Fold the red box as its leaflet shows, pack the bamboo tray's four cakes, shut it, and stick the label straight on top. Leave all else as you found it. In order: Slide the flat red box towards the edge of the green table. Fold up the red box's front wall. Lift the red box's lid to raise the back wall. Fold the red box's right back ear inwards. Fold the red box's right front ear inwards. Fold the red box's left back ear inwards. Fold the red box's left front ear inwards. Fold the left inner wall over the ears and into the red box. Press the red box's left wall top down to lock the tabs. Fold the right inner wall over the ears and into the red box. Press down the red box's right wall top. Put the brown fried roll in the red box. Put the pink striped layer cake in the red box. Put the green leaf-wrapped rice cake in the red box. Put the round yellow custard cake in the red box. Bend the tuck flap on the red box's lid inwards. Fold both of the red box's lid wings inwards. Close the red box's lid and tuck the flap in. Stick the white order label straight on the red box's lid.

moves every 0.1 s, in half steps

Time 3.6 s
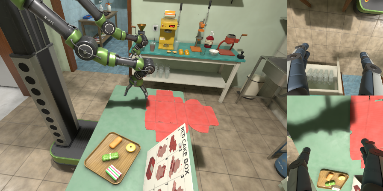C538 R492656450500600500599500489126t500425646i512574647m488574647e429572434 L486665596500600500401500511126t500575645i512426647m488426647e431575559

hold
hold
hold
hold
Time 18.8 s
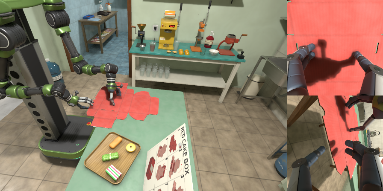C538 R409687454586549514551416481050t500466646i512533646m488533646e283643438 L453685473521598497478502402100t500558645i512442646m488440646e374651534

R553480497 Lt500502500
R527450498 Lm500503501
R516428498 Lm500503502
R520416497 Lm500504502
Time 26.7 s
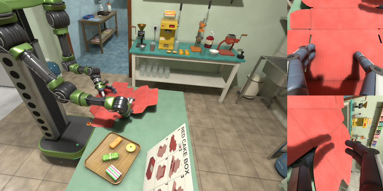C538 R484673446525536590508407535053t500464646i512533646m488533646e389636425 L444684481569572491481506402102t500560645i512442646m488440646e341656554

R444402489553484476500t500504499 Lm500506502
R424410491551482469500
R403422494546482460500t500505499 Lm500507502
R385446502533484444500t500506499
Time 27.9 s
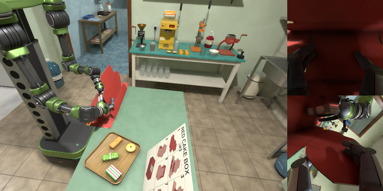C538 R445658447512496599432427506046t500465645i512525645m488531646e350654431 L444684481569572491480506402102t500560646i512442646m488441647e341656554

R552480495507500542500t500508499i500503500m500497499
R601472489511502580500t500506500i500504501m500498500
R645478482516502612500t500505500i500504501m500499500 Lt500494501m500509502
R663502485504510614500t500504500m500499500 Lm500510502
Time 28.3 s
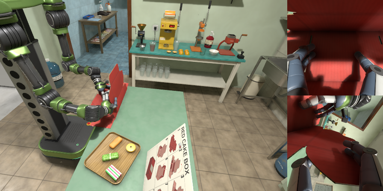C538 R456655445514494599455411501047t500466645i512528646m488532647e363650426 L444684481569572491480506402102t500560645i512442646m488441646e341656553

R660532493481518596500t500502500i500503500m500499500
R630554483462520569500
R594566460454518544500 Lt500494502m500511502
R546570434448516516500t500498500i500502500m500501500
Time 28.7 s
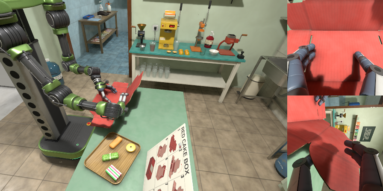C538 R477662442521513597496401514046t500468645i512531646m488531647e384638421 L444684481569572491480506402102t500560645i512442646m488441646e341656553

R497576415443510486500 Lt500493502m500511502
R474566425450506474500
R472544450464502477500m500501500 Lm500512502
hold
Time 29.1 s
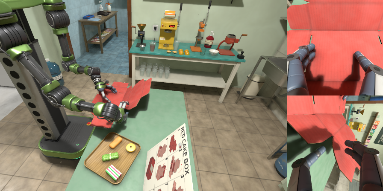C538 R477672431527535590490408539049t500466645i512532646m488532647e381641421 L444684481569572491480506402102t500560646i512442646m488440646e341656553

Lt500493501
hold
Lt500492501m500513501
Rt500499500i500501500m500501500
R475516507486500488500t500491500i500510500m500510500
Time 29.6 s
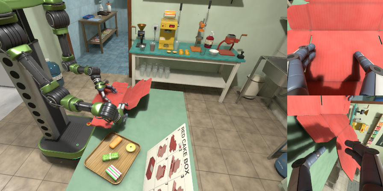C538 R476673430528538588488410542050t500466645i512533646m488533647e379642421 L444684481569572491480506402102t500560645i512442646m488441646e341656553

R439538517461502467500t500482500i500518500m500518500 Lm500514502
R412528521455502461500t500477500i500523500m500523500
R405490518465502469500 Lt500491502
R411456523t500486500i500510500 Lm500515502
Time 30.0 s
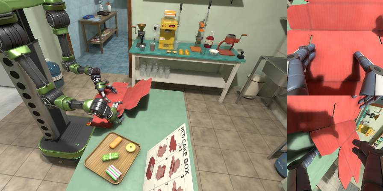C538 R466676432536548580475423558088t500449646i512554647m488554647e363651428 L444684481569572491480506402102t500560645i512442646m488441646e341656553

R422440533t500488499
R439436551t500496500
R454442568503500497500 Lm500515502
R472454575508500497500t500502500
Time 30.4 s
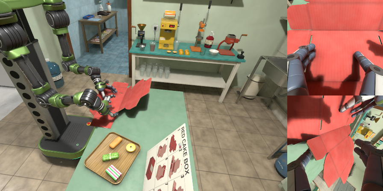C538 R456668438538550578473425561103t500438645i512558647m488557647e353654433 L444684481569572491480506402102t500560645i512442646m488441646e341656553

R489468577513500494500t500503500 Lt500491502m500516502
R502480570515498495500t500504500
R512490563513498494500
R516494547510498496500 Lt500490501
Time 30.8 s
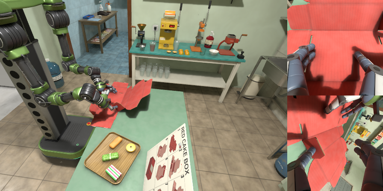C538 R455663449539544581471422556101t500440645i512558647m488557647e350655435 L444684481569572491480506402102t500560646i512442646m488441646e341656553

R511498532508500497500t500503501 Lm500516502
R501494507502500501500 Lm500517502
R490490477494500504500
R488494448487500506500
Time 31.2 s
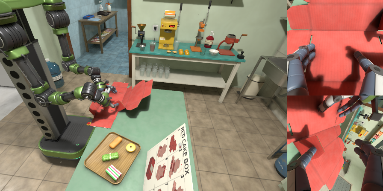C538 R455662451539542582471422555099t500442646i512558647m488557647e350655436 L444684481569572491481506402101t500559645i512442646m488441646e341656553

R497506426484500507500
R482520422486518509500
R449530432488548514500t500499500 Lt500491502m500518503
R414534446491576518500
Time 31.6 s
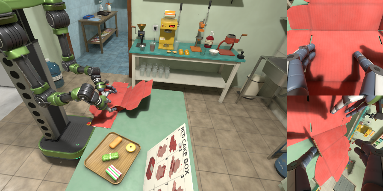C538 R453664440542550575479425562098t500442646i512558647m488557647e349655435 L444684481569572491481506402100t500559645i512442646m488441646e341656553

R392532459493592519500 Lt500492502
R382528466495600517500t500499500 Lm500518502
R381528470498602521500
R384528477506604522500
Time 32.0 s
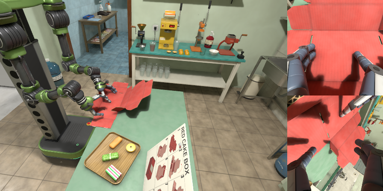C538 R436669434568558545519426565099t500441646i512558647m488557647e325656443 L444684481569572491481507402100t500559646i512442646m488442647e341657553

R392526485517606522500
R415518503537604515500 Lm500518501
R447504524559600504500 Lt500492501
R491488529560574496500
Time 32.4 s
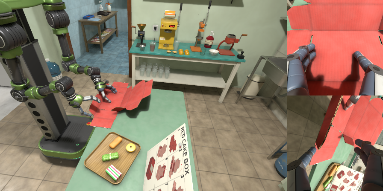C538 R422672433579560514553422533100t500441646i512558647m488557647e308653445 L444684481569572491481507402100t500559646i512442646m488442647e341656553

R531476519545536496500 Lm500517501
R560466511525496497500 L501524503
R576462515511468494500
R575464532506454490500 Lm500516501
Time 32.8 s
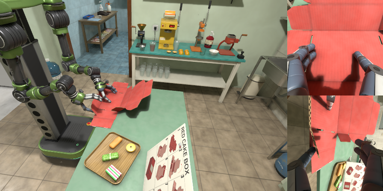C538 R428668436582555516554417511101t500440646i512558647m488557647e314655444 L444684481569572491481507402100t500559646i512442646m488443647e341657553

R564468549507448483500t500501500 Lt500492501
R546474562508450480500
R529482568511452478500 Lm500515501
R512490567511458478500t500502500
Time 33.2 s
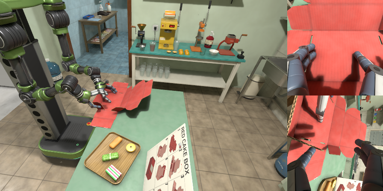C538 R436663444579547539542412521101t500440646i512558647m488557647e323656443 L444684481569572491481507402100t500559646i512442646m488443647e341656553

R502498561509464482500
R497500546508472486500
R496502531506482491500 Lm500515501
R500502500502500501500 Lt500493501
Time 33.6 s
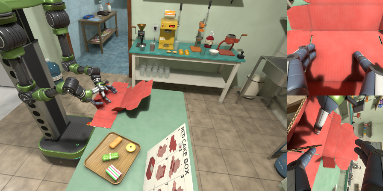C538 R436662453575539554531408523100t500441645i512558647m488557647e321656443 L444684481569572491481507402100t500559645i512442646m488443647e341656553

R506500468496518509500 Lm500514501
R503504439491538518500
R491510419488552525500
R485514425488548523500
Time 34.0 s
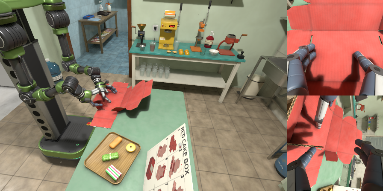C538 R436663446578545542540411521099t500442646i512558647m488557647e322656443 L444684481569572491481507402100t500559645i512442646m488443646e341656553

R486510449491534516500
R493506474t500499500 Lm500513501
hold
hold
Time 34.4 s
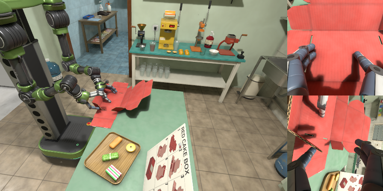C538 R434664439580552529549415518100t500441646i512558647m488557647e322656443 L444684481569572491480507402100t500559645i512442646m488443646e341657553

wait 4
R504502501 Lm500512502
hold
hold
Lt500494502
hold
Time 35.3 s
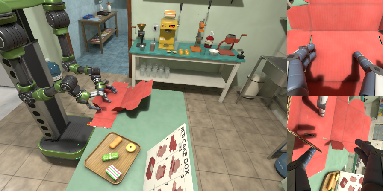C538 R434665439580552529549415518100t500441646i512558647m488557647e322656443 L444684481569572491481507402100t500559645i512442646m488443647e341656553

hold
Lt500494501
R500496494504506500500t500495500i500505500m500506500 L501518503m500511502
R495478470522526498500t500486500i500514500m500514500 L501500503
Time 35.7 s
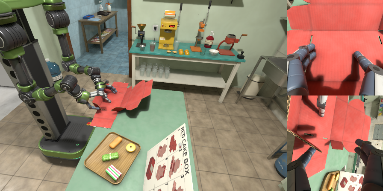C538 R434664439581552528549414516106t500438646i512561647m488561647e322656443 L444684481569572491480507402100t500559646i512442646m488443647e341656553

R489458446542550497500i500515500m500515500 L503478508503498510500
R483444429559570498500t500490500 L515462527505500526500
R480440427571582500500 L526450553506502543500t500499500m500506500
R480446442582586505500 L536460592506502554500t500504499m500494499
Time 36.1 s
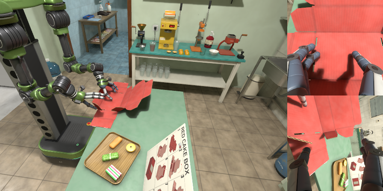C538 R433656428588545513547416473126t500425646i512574647m488574647e321656445 L447680485558581493479506402090t500554647i512442646m488453648e345657550

R483456463594586512500 L539482619506502554500t500505499m500490498
R483474489603582524500 L533512617504502543500t500504499
R481488514607578534500 L523534593503500529500m500494499
R479502537604572548500 L512546556
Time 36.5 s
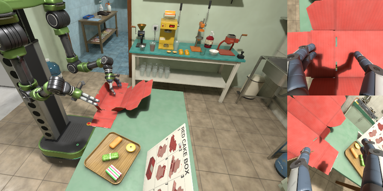C538 R430652426585553499531450419126t500425646i512574647m488574647e321656446 L451682501539592494478503403099t500558646i512442646m488443647e355656547

R476512555596570556500 L503546529t500501500
R471522568586568565500 L500532511
R466528579576566569500 L499518504502500501500
R465534587569568571500
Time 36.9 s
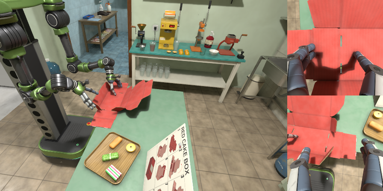C538 R426656436563578502505499400126t500425646i512574647m488574647e322656445 L452685503538592494478503403100t500559645i512442646m488442646e355656547

R464536591562570570500
R463538593559574567500
R460538594557576562500
R464542595553580556500
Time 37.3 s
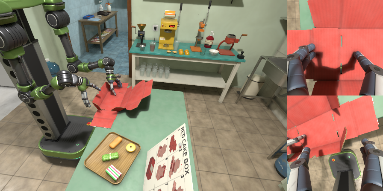C538 R419662450535593510463523410126t500425646i512574647m488574647e320656443 L452685503537593495478503403100t500559645i512442646m488443646e356656547

R470546598549582550500
R493556598546582542500 Lm500499501
R515562592539574533500
R537550564525554525500
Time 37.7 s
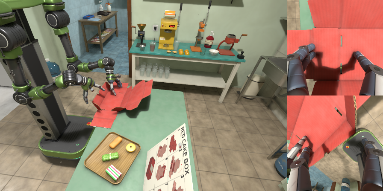C538 R418671464519596520425528440126t500425646i512574647m488574647e315655440 L452685503537593495478503403100t500559645i512442646m488443647e356656547

R548532536506530522500
R549518513491512529500
R544512503479504537500 Lt500499500m500498500
R537514500473502547500
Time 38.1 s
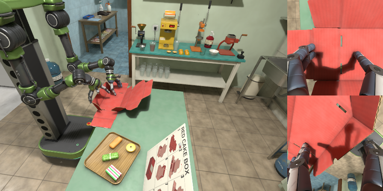C538 R425674467506599515417513446126t500425646i512574647m488574647e326656440 L452685503537593495478504403100t500559645i512442646m488442647e356656547

R532518502468500554500
R525522503466500558500 Lt500499501
R519524507470502555500 Lm500498501
R519522507478506545500
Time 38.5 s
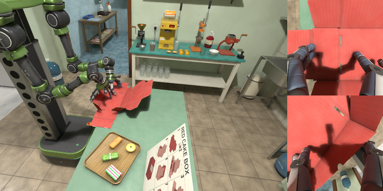C538 R428678467477597499417480447126t500425646i512575646m488574647e347656443 L452685503537593495478503403100t500559645i512442646m488442647e356656547

R519518506484508535500
R514516503488508523500
R506514500491504518500i500497501
R499518497492502514500i500496501
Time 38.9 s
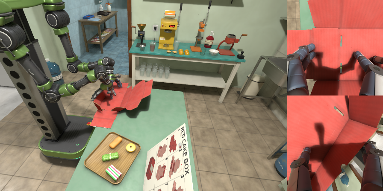C538 R430679467465594495419467452126t500426646i512575646m488574647e356653446 L452684503538593495478504403100t500559646i512442646m488443647e356656547

R495524496492502514500t500499499i500496501 Lm500497500
hold
hold
hold
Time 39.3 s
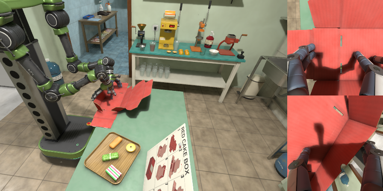C538 R429679467465594494419467452126t500425645i512573646m488574647e357653446 L452684503538592495478504403100t500559646i512442646m488443647e356656547

Lm500497499
hold
Rt500499500
Ri500499501 L499512502m500496500
L499492504
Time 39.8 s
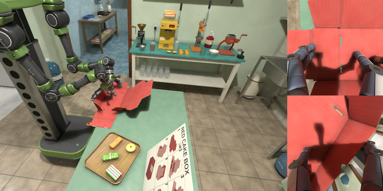C538 R429679467465594495419467452126t500425645i512574646m488574647e357653446 L452685503538592494478503403100t500559646i512442646m488442646e356656547

L500472504505508498500
L511460511515538478500t500499500
L526456515529572455500m500499500
L537462521537598439500t500501500m500502500
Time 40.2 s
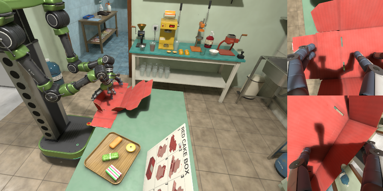C538 R430679467465594495419467452126t500426646i512575646m488574647e357653446 L453680505544589494465512407101t500558646i512442646m488439647e356656547

L542468523542612433500
Rt500498499 L544470524545616432500m500502500
L544472524546620432500
Ri500497501 L546472525546620432500
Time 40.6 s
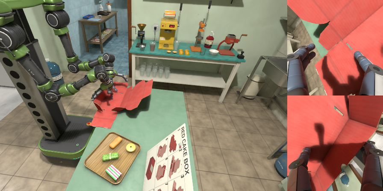C538 R429679467465594494419467452126t500425646i512575646m488574647e357653446 L460675509566572479431549447101t500559646i512442646m488441647e357656548

L546474525548622433500
L546476525550622434500
L549482524550622434500
Rt500498500 L549490522550622434500
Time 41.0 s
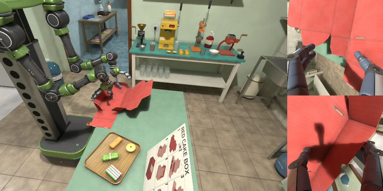C538 R429679467465594494419467452126t500425645i512574647m488574647e357653446 L467670512567556451439579507101t500559646i512442646m488441647e361655548

L551502518549624436500
R496524494 L548514509548624435500
Rt500497499 L542524497542624433500
L527530476531624433500
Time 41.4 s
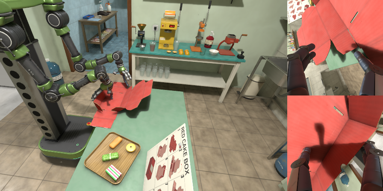C538 R429679467465594495419467452126t500425646i512574647m488574647e357653446 L474671513545551427490584553101t500559646i512442646m488441647e370653549

L511532457522616440500
Rt500497498 L496526445513584458500
L484514444
L467484463
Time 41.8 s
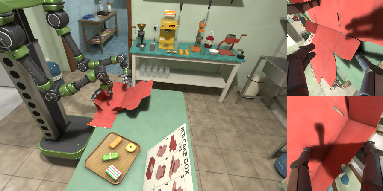C538 R429679467465594495419467452126t500425646i512574647m488574647e357653446 L474675506517550415539576553101t500559646i512442646m488441647e374652549

Ri500498501 L451456483
L438438488
L434436478
L438442460496502500500t500499499
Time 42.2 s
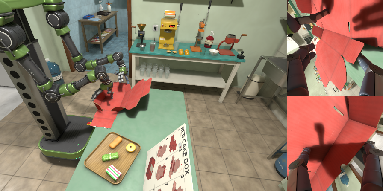C538 R429679467465594494419467452126t500425645i512574647m488574647e357653446 L466667503516550415541575552102t500560646i512442646m488441647e369654548

L451454446494502500500
L467468437490502498500t500498500
L481480434486500499500t500497500
L497492438486500499500
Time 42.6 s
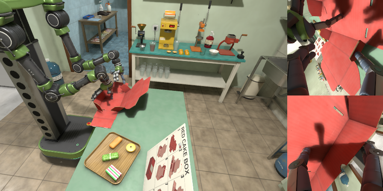C538 R429679467465594494419467452126t500425645i512574647m488574647e357653446 L460661494516547413542576549102t500560645i512442646m488441647e365655547

L504500448486500499500t500497501
L507504462
Rt500497499 L505504483
L503500514504500501500
